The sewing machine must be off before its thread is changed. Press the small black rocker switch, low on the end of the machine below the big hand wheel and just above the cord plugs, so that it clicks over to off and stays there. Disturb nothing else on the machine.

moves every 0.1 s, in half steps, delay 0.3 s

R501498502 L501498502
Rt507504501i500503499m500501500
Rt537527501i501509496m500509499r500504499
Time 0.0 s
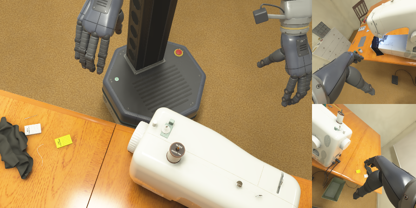C563 R496652355502600495465496406096t515488623i521606624m504606625r487607622l472604602e521652439 L598667348493600495458502591096t515512623i521394624m504394625r487393622l472396602e602653444

R499500503t558557487i503525486m500522495r499513495l497504497
Rt549581466i505530479m500538483r497528485l494509493
Rt509586453i504527478m500535479r496530480l490516486
Rt485560464r496521484l491516485 L499500503
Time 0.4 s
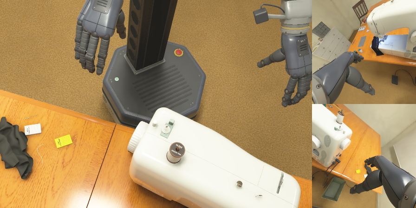C563 R496652355502600495465496406094t540503625i522611622m504612625r487609621l472605602e521652438 L598667348493600495458501591096t515512623i521394624m504394625r487393622l472396602e602653444

Ri501505495l495508492
Rt488510494i501502497m501500500r499502498l498502497
Rt495497506i502494505m501470520r501488510l499498501
Rt491489514i502484512m501415515r503444521l502474513
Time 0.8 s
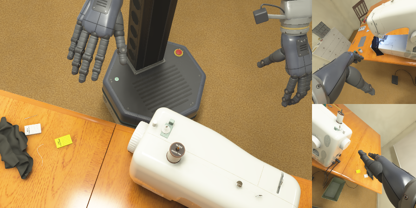C563 R496652355502600495465496406037t570592581i526638603m504650605r483640602l463617592e521652438 L598667348493600495458501591096t515512623i521394624m504394625r487393622l472396602e602653444

Rt484482517i503482513m501395472r506404495l511434504
Rt478484511i502481510m501426443r507413453l516424471
Rt484489505i501489504r501456440l511452450
Rt492494501i500494501r500491465l507486464
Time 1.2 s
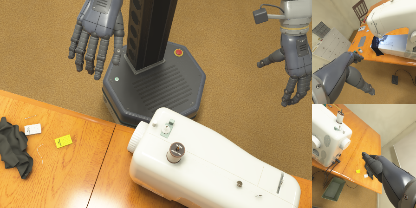C563 R496652355502600495465496406000t553594586i528625614m505588625r485604620l463601602e521652438 L598667348493600495458501591096t515512623i521394624m504394625r487393622l472396602e602653444

Rt496498500i500497500m500500493r501501488l503500487
Rt499497501i500501499m500501495r501501496l501501495
R497510497502492499500
R492528484503480497500t500498500
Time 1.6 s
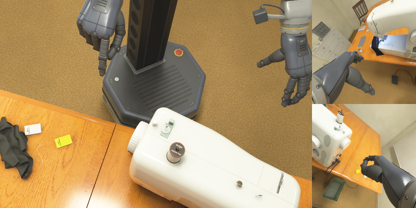C563 R496652355502600495465496406000t534581594i529608622m506539569r489537562l478536559e521652438 L598667348493600495458501591096t515512623i521394624m504394625r487393622l472396602e602653444

R483546470502466493500
R475562460500454489500
R469574456492446484500
R466584453484440480500
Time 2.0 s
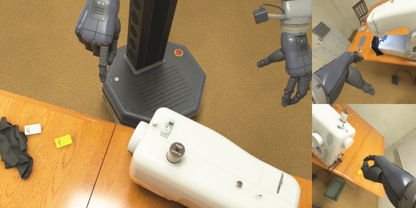C563 R495657353505600497476499403000t533578594i529610621m506540564r490538559l478537555e521653437 L598667349493600495458501591096t515512623i521394624m504394625r487393622l472396602e602653444

R469590454476442479500
R474594456469446477500
R483596459464454481500
R492594460462460484500
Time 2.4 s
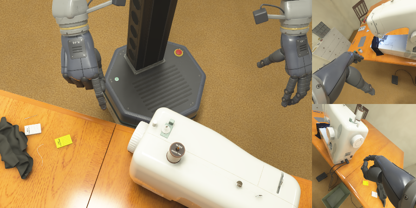C563 R489674342519598495517492402000t533578594i529610621m506540564r490538559l478537555e518656425 L598667348493600495458501591096t515512623i521394624m504394625r487393622l472396602e602653444

R499590460463466486500
R505584460462474490500
R511580460464482494500
R514570463467488497500
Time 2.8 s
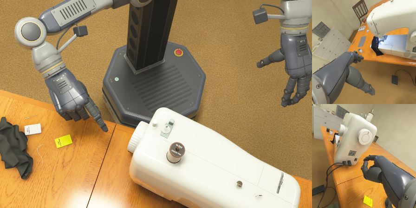C563 R486693333536591481543466416000t533578594i529610621m506540564r490538559l478537555e511656411 L598667348493600495458501591096t515512623i521394624m504394625r487393622l472396602e602653444

R518556468472492499500
R518542474477496502500
R517528481484498502500
R513518489490498501500
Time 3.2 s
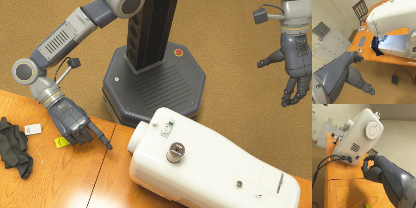C563 R488711321546580462552441438000t533578594i529610621m506540564r490538559l478537555e502654399 L598667348493600495458501591096t515512623i521394624m504394625r487393622l472396602e602653444

R509510497494498502500
hold
hold
hold
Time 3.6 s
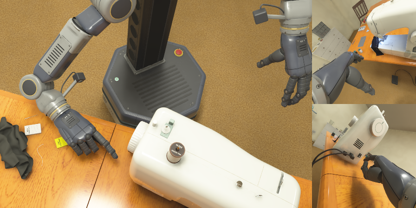C563 R491717317546576454553435446000t533578594i529610621m506540564r490538559l478537555e496651392 L598667348493600495458501591096t515512623i521394624m504394625r487393622l472396602e602653444

R503498501
R504500501
R512502498
R522504496
R530504494
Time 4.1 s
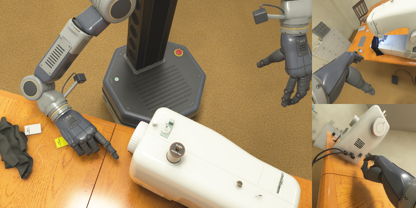C563 R492717316546576454554435446000t533578594i529610621m506540564r490538559l478537555e496651392 L598667348493600495458501591096t515512623i521394624m504394625r487393622l472396602e602653444

R531504491
R526502491
R521498493
R516498497
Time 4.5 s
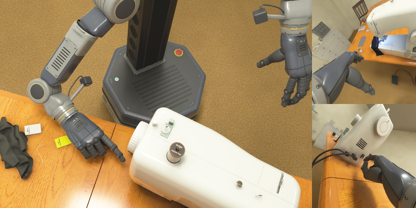C563 R497719315546576454554435446000t533578594i529610621m506540564r490538559l478537555e498652392 L598667348493600495458501591096t515512623i521394624m504394625r487393622l472396602e602653444

R514498497
R511498496
R515500495i500501500
R517500494
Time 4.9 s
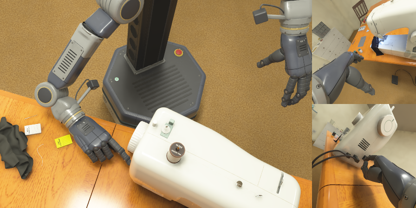C563 R501719313546576454554435446000t533578594i529609621m506540564r490538559l478537555e501652393 L598667348493600495458501591096t515512623i521394624m504394625r487393622l472396602e602653444

R515500495
hold
R508500499501500502500i502507498
Ri503510497
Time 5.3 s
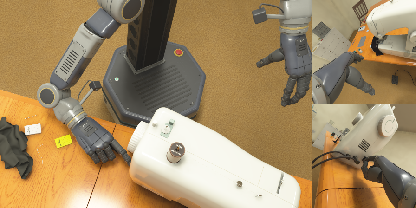C563 R502718312547575454553434446000t533578594i527604623m506540564r490538559l478537555e502652393 L598667349493600495458501591096t515512623i521394624m504394625r487393622l472396602e602653444

Ri503512496
R505498502i504514495
R496498506i504515495
R483496512i504515495
R464488525i504514495
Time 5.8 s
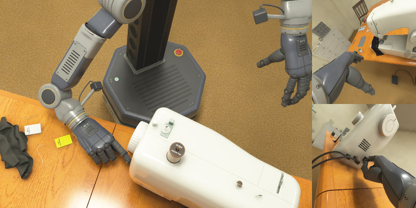C563 R503719312546575453553434446000t533578594i527601624m506540564r490538559l478537555e502652393 L598667348493600495458501591096t515512623i521394624m504394625r487393622l472396602e602653444

R448480540i502511495
R442462551i499499500 L499498504
R440444553i498493503
R449434548i498493503
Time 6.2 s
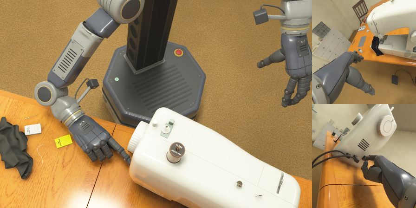C563 R500719313546576454553435446000t533578594i530613620m506540564r490538559l478537555e501652393 L598667348493600495458501591096t515512623i521394624m504394625r487393622l472396602e602653444

R461430539i499495502
R473442531
R482458521
R490474512
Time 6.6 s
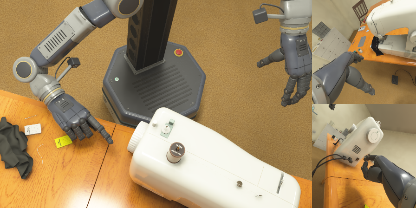C563 R486707325546576453553435446000t533578594i529612621m506540564r490538559l478537555e502654399 L598667349493600495458501591096t515512623i521394624m504394625r487393622l472396602e602653444

R496484506
R499492503
hold
hold
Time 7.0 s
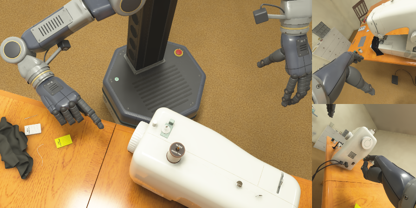C563 R482697330546576454554435446000t533578594i529610621m506540564r490538559l478537555e503655401 L598667348493600495458501591096t515512623i521394624m504394625r487393622l472396602e602653444

hold
hold
R501498504
R502496506
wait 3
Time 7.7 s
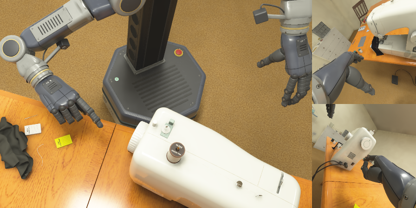C563 R481697330546576454554435446000t533578594i529610621m506540564r490538559l478537555e503655402 L598667348493600495458501591096t515512623i521394624m504394625r487393622l472396602e602653444

Rt500498503i499500500m500500501
Rt499483517i497499501m500499514r499499503l500499501
Rt493450532i495497502m499513543r500498527l501496516
Rt486424526i494494503m499547556r497529559l499509542
Rt486430510i495496502m499558542r497561557l494544551
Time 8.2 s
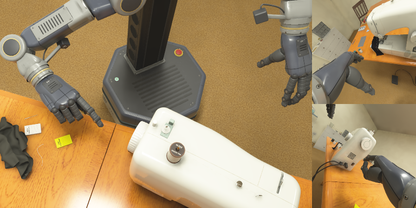C563 R482696330546576454553435446000t533577596i528610621m506540565r490538559l478537555e503655402 L598667348493600495458501591096t515512623i521394624m504394625r487393622l472396602e602653444

Rt489457498i497499501m499546517r498563531l493565530
Rt494481496m500522502r500538504l495556503
Rt497493498m500513500r500517497l499525494
Rr500510498l501508497
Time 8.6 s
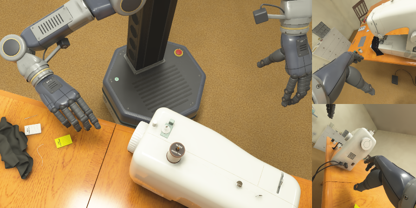C563 R482696330546576454553435446070t521507627i522605624m504579623r488562618l477547600e503655402 L598667348493600495458501591096t515512623i521394624m504394625r487393622l472396602e602653444

Rm500505500
Rl500503499
Rl499503499
hold
